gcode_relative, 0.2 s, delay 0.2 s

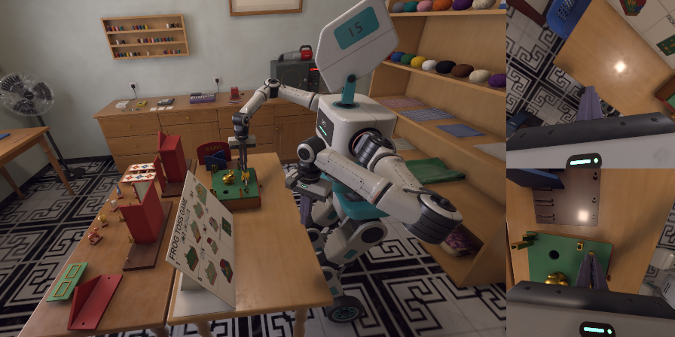R 489 -151 109, 0 0 -100, -100 -6 0, 4. L 290 341 194, 0 0 -100, 76 -64 0, 0. Base. Camera 458 908 759, -1 -85 -53, -100 4 -5

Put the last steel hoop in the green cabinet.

T1 G91 G1 X0.0 Y0.0 Z0.0 A0.0 B0.0 C0.0 S15.4
